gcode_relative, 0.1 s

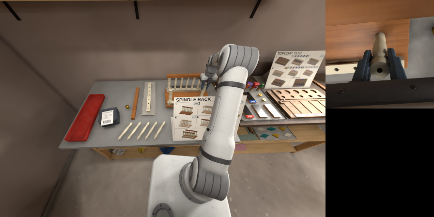R 684 -122 130, 0 0 -100, 11 -99 0, 25. Base. Camera -2 156 707, 62 5 -79, 8 -100 0

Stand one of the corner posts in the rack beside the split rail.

G91 G1 X-0.1 Y-0.2 Z1.2 A0.0 B0.0 C0.0 S0.4
